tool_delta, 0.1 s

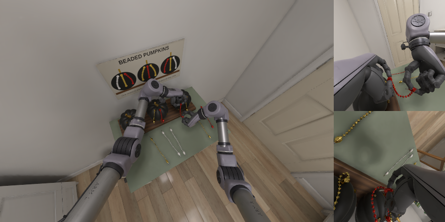R 94 636 328, -76 38 52, -10 73 -68, 1, tips 15 34 108, 22 56 109, 5 45 63, -12 43 56, -28 41 51. L 89 581 383, 37 90 -23, -85 22 -47, 1, tips 15 -35 108, 22 -57 109, 5 -45 63, -12 -43 55, -28 -40 51. Base. Head 0 60. Camera 1592, 0 86 50, 100 0 0

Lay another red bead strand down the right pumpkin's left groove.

R499502500500500500499t501506498i500495497m500500500r500500500l500499501 L500502500500500500499t501495497i499506497m500500500r500501501l500500500 B510498489
